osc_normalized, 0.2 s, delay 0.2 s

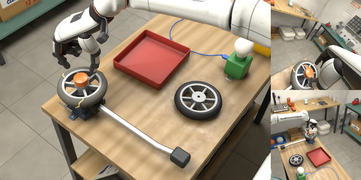R 742 149 192, 0 0 -100, 89 45 0, 37, tips 21 26 177, 22 107 178, 9 62 105, -14 57 94, -30 56 85. Camera 171 565 878, 42 -49 -76, -77 -64 -1

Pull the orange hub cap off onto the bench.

[-0.001, 0.002, -0.106, 0.000, 0.000, 0.000, 0.45, 0.000, 0.000, 0.000, 0.000, 0.000, 0.000, 0.000, 0.000, 0.000, 0.000, 0.000, 0.000, 0.000, 0.000, 0.000]
